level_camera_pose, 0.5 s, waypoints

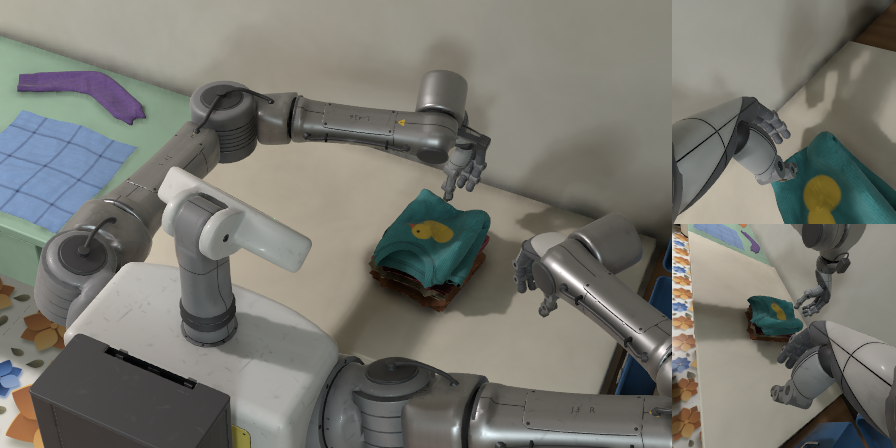R 334 1257 1153, -1 100 0, -33 0 94, 37, tips 14 24 134, 25 77 135, 6 78 135, -11 78 132. L 243 1297 1441, -12 98 -18, -58 -21 -78, 40, tips 14 -23 134, 25 -79 135, 7 -79 135, -11 -79 131. Base. Camera 2219, 2 69 72, 100 -2 0
R584814538499600500467500594037t500500500i500500500m500500500r500500500 L561824610488598482442479422040t500500500i500500500m500500500r500500500 B500500500

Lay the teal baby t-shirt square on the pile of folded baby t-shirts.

R584814538500600500467500594037 L558817606486597479445474421040i500499500
